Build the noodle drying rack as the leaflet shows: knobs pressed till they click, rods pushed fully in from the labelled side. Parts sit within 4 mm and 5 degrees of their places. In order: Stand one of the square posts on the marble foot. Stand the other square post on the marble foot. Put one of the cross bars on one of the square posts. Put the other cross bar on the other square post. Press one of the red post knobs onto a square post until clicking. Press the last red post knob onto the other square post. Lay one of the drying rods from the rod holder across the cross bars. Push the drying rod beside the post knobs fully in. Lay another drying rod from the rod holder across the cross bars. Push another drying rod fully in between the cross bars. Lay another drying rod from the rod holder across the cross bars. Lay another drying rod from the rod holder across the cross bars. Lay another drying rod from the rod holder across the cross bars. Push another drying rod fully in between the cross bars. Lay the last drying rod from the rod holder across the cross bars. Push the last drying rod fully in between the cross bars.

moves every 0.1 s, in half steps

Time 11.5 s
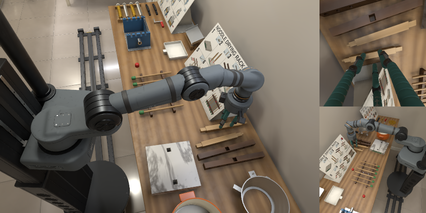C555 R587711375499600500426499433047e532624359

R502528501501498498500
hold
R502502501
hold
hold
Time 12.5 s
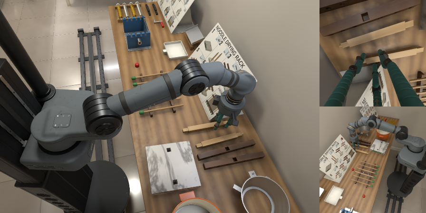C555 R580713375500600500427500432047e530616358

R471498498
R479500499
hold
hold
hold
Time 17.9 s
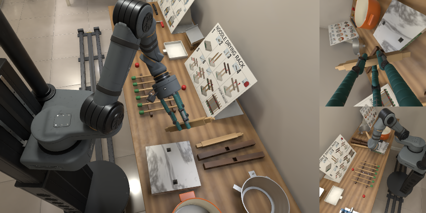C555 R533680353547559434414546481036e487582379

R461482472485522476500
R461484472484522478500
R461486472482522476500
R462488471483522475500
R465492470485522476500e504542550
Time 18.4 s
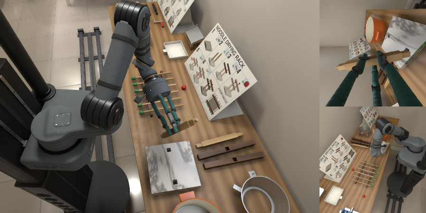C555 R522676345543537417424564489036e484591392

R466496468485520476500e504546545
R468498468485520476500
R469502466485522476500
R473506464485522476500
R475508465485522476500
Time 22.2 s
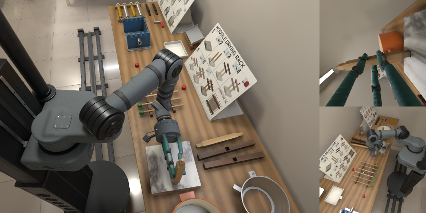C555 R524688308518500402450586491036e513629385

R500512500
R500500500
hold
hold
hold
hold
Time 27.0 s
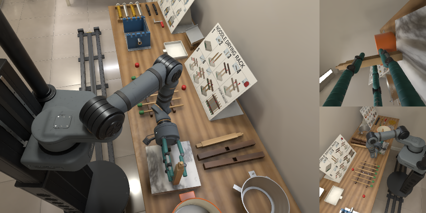C555 R524695308518500402450586491054e513636385

R491500554501502498500
R498498565509508494500
R507498559518514490500
R517498544525518487500
R523498534526520486500
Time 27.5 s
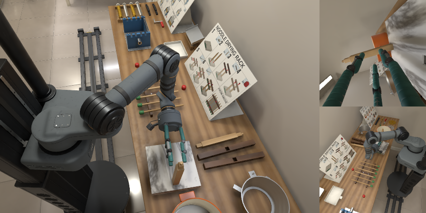C555 R525694323509511401456590506054e511628390

R525498531527520484500
R525498531527520484500
R527498529527520484500
R528498527525522483500
R530500527525522483500
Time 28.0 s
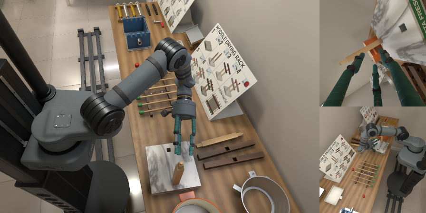C555 R532694332493535407475590536054e515615382

R532500528527520484500
R534500529527520484500
R535500527527520484500
R537502524527520484500
R539502525527520484500
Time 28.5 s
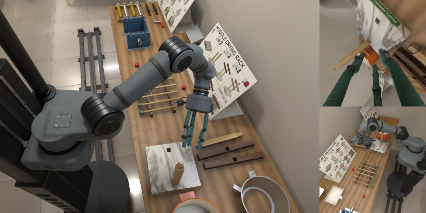C555 R542694339483559421498580560054e519609373

R539502525527520484500
R540502526527520484500
R541504524527520484500
R541504524527520484500
R540506523527520484500
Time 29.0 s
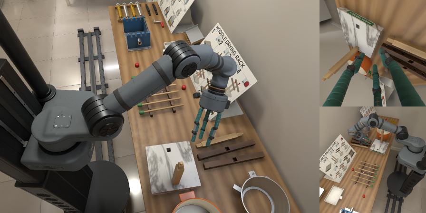C555 R552694345480578440520563575054e522606365

R538510522528520482500
R538514522528520482500
R538514522527520484500
R537518524529520485500
R536522521530520483500
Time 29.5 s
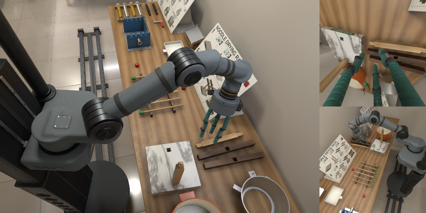C555 R562697351484592465544538581054e524605356

R536524518528520482500
R533524519528520482500
R532526521527520484500
R530526517526518486500
R523536512519514489500
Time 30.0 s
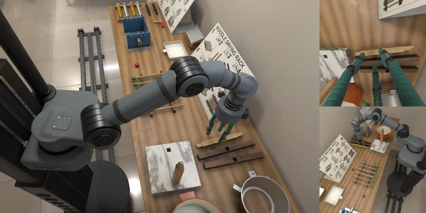C555 R573705357496600493564508577054e525604346

R516544508513510491500
R506542506508506495500
R501532503
hold
R500504500
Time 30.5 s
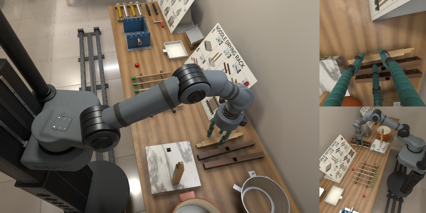C555 R575713358500600500568501573054e527608344

hold
hold
R501512498
R503526495
R503532495
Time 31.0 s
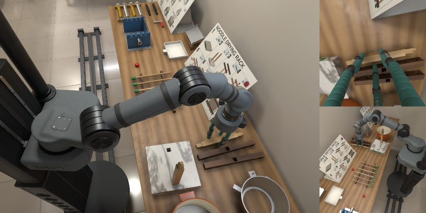C555 R575716357500600500568500573054e528610344

R501530498
R500522500
R500516500
R500508500
hold
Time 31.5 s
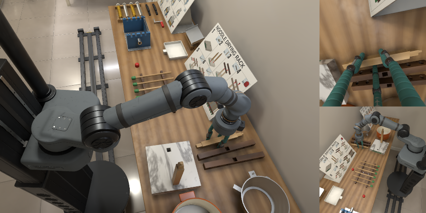C555 R575722357500600500568501573054e529614344

hold
R500500500500500500460
R500500500500500500460
R500500500500500500460
R500500500500500500460
R500500500500500500462
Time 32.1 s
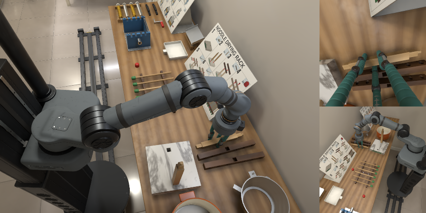C555 R575721357500600500568500573037e529613344

hold
hold
hold
hold
hold
R498474499
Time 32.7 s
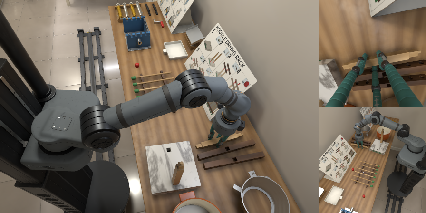C555 R575721357500600500568501573036e529613344

R496446500499502497500
R483432496495510490500
R468430494489516484500e446424499
R462436492485520479500e437426505
R459446490484522478500
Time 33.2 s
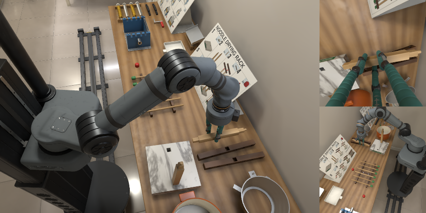C555 R569703356514599491576495564035e518596344

R460454491484522478500
R459454490482522476500
R457454489482524476500
R459456490483524475500
R460460488483524475500
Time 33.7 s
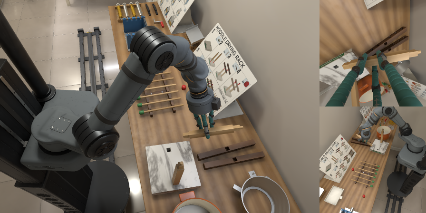C555 R557691354533590472586484548035e501583348

R460464488482524476500
R459466490482524476500
R457468489483522475500
R457470489483522475500
R456474486483524475500
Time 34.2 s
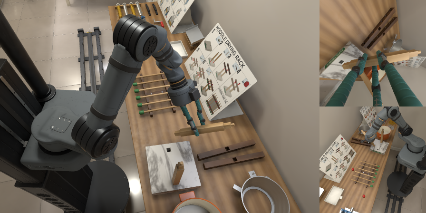C555 R545682351544576452589469533035e491581356

R455478488483524475500
R455480488483522475500
R455480488483524475500
R454480487483524475500
R454480487483524475500
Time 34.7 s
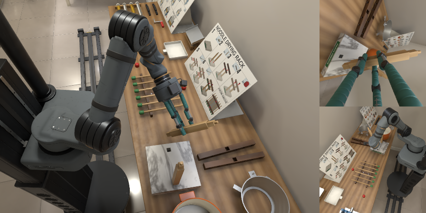C555 R533677347547555431585452520035e485585368

R455480488483522475500e483532541
R455482488484522478500e484544528
R455486488485524476500
R458490487485524476500
R462496490483522475500
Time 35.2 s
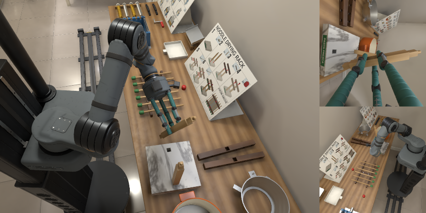C555 R522673345542535416577437511035e481596377

R466500490483522475500
R469504489485522476500
R472510492485522476500
R474514493485522476500
R475514494486522477500
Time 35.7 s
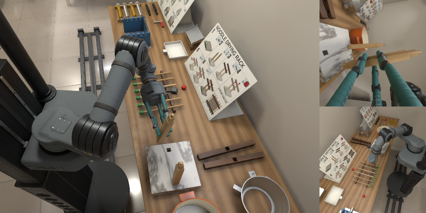C555 R513675342527511404560420507035e483614383

R480516494488520478500
R486522496487514482500
R495528497491510487500
R503528499495506492500
R509522501
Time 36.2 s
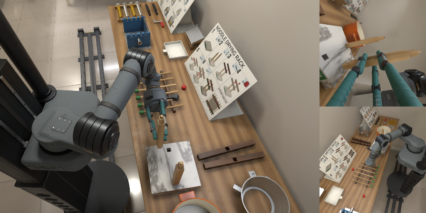C555 R511681342516500401550414508035e487630386

R506512502
hold
hold
hold
hold
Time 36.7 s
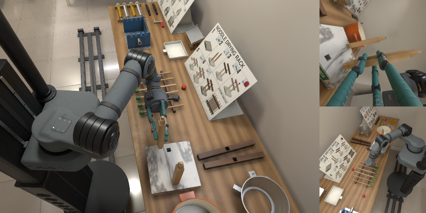C555 R511682342517500401550414508035e488631387

R519508503
R537514505
R544520505
R541524507
R524522503
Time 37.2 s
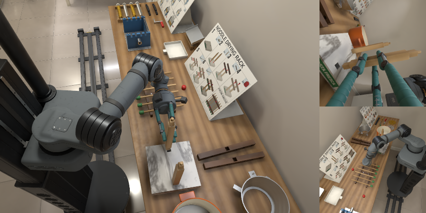C555 R520686343516500401550414508035e494636388

R511518502
R503510499
hold
R500500500
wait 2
R500502500
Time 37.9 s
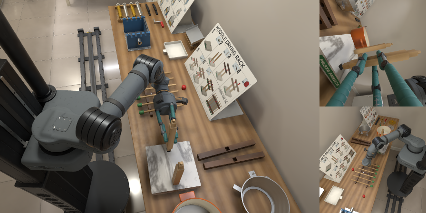C555 R521689343517500401550414508035e495638388

R500508500500502500500
R500510500
R500510500
R500510500
R500510500
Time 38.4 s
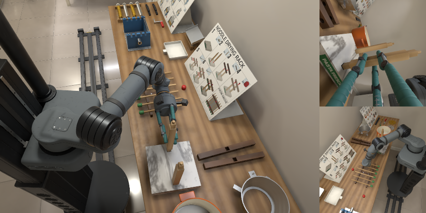C555 R521691343516500401550414508035e495641388

R500510500
R500510500
R500510500
R500510500
R500510500
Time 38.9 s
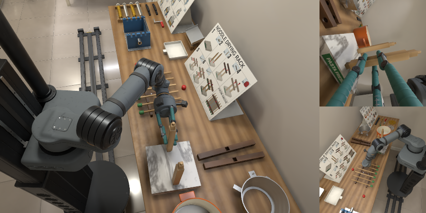C555 R521694343516500401550414508035e496643389

R500510500
R500510500
R498510499
R498510499
R500510500
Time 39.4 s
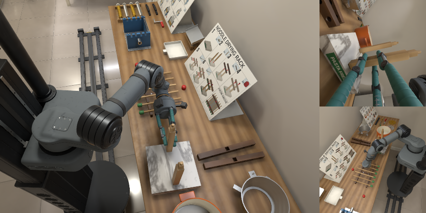C555 R521697343516500401550414508035e495646389

R500510500
R500500500
hold
hold
hold
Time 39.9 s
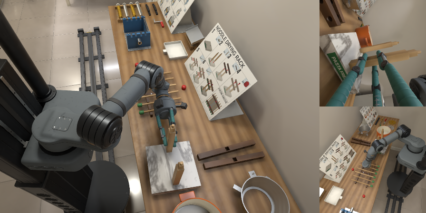C555 R521697343516500401550414508035e496647389

hold
hold
R500500500500500500518
hold
hold
hold
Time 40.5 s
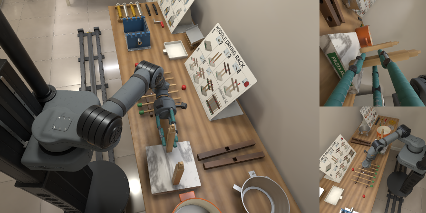C555 R521698343516500401550414508047e496647389

hold
hold
R494500527
R493500552502498501500
R504498564506492509500
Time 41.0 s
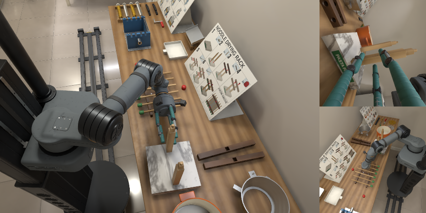C555 R521697347516501401550414508054e494647393

R518494557510486518500
R529494540514480523500
R537494528515478524500
R540492523515478524500
R539494520515476524500
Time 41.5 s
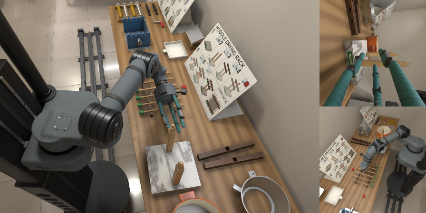C555 R529696359531518407566425508054e491637394

R539494518517476525500
R539494513517478525500
R541496507517478525500
R543498504514478526500
R543496499515478524500
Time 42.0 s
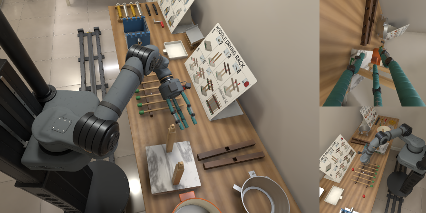C555 R539695363543539418579439512054e490624384

R543496496517478525500
R543498489517478525500
R542498487517478525500
R543498485517476525500
R543498485517476525500
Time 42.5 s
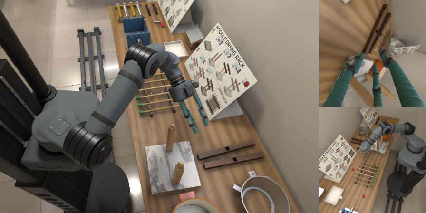C555 R552694360546563437588459524054e493611367

R544498483517478525500
R544498483517478525500
R543500485517478525500
R541500484517478525500
R542502487517478525500
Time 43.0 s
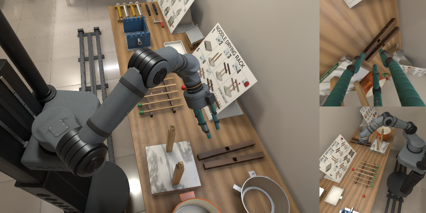C555 R563694355540581458589475538054e499602351

R540506485517478525500
R540510485517476525500
R539514484517476525500
R537516486517478525500
R536520488517478525500
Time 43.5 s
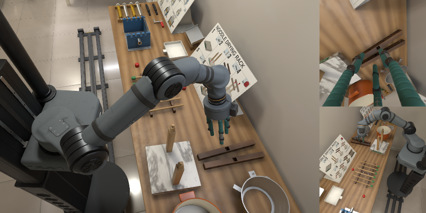C555 R573696351527593477585488552054e510600340

R535524489517476525500
R535526487515476524500
R533526486514478523500
R529528488515480521500
R523536491514484516500
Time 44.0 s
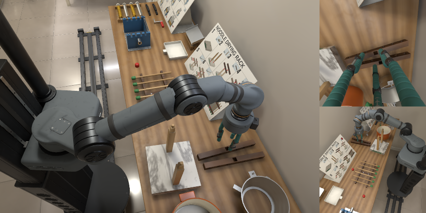C555 R583704347505600496573499568054e526611335

R516544494508488510500
R509540497
R504528498500498500500
R501514498
hold
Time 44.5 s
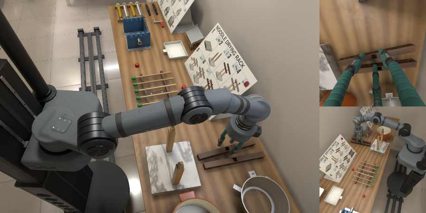C555 R585713346500600500569500572054e530620335

hold
R500500500500500500500
hold
hold
R494510501
R492522502
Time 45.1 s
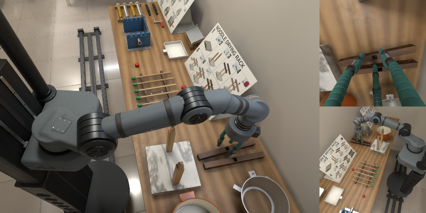C555 R584714347500600500569500572054e530620335

R493530500
R497530501
R499526502
R502516501
R500508500
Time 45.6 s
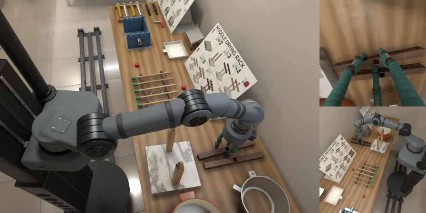C555 R584720347500600500569500572054e531624335

hold
hold
R500500500500500500460
R500500500500500500460
R500500500500500500460
R500500500500500500460
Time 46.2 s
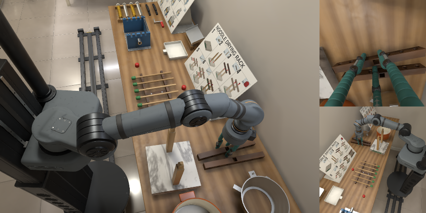C555 R583721347500600500569500572040e531624335

R500500500500500500460
hold
hold
hold
hold
hold
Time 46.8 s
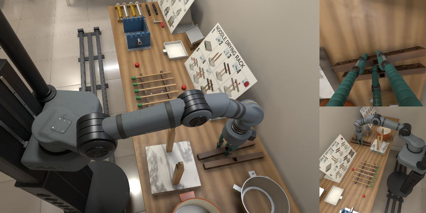C555 R583721347500600500569500572036e531624335

R500474500
R497446498
R479424491e475442484
R461414487e460430474
R445410482e452418471
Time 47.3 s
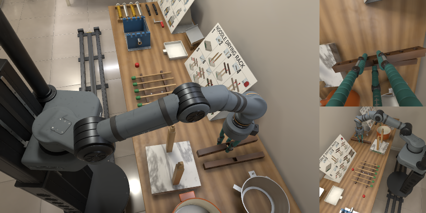C555 R580706345501600500569499572036e525612331

R438414479501502503500
R435418479
R435418479
R433418478
R433418478500502504500
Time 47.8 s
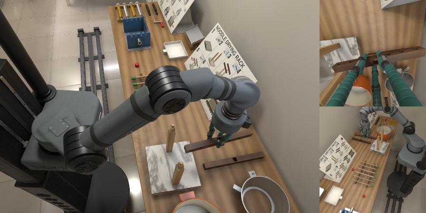C555 R562683340501600500569499572036e508590323

R434418481501504503500
R431420485
R424424492498504503500
R422428500498506503500
R420432506500506504500
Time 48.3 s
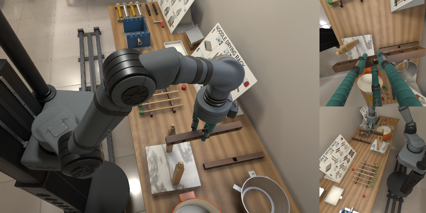C555 R543662337501600500572499569036e488574317

R416438508500506504500
R415454514501506503500
R416472520501506503500
R429494521
R449512517498504503500
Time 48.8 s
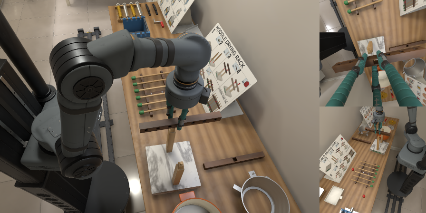C555 R521651341501600501575499566036e470566314

R472522510
R490522505
R497514501502500501500
hold
hold
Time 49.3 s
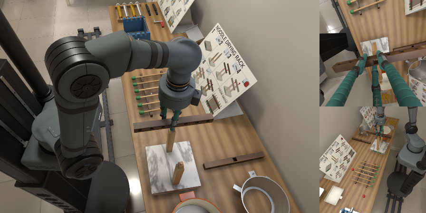C555 R518656343499600500576501565036e469566314

hold
hold
R499502502
R498504503498502499500
R496508502
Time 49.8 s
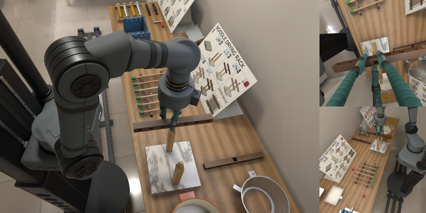C555 R517656343500600500577501564036e469566314

R497510501
R500510500
R500510500
R500510500
R500510500
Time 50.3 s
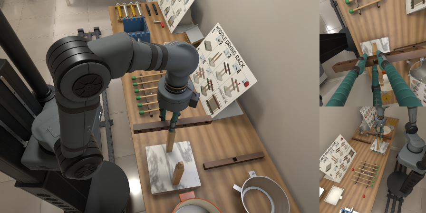C555 R517659343500600500577501564036e470567314

R500508500
R500510500
R500510500
R500510500
R500510500
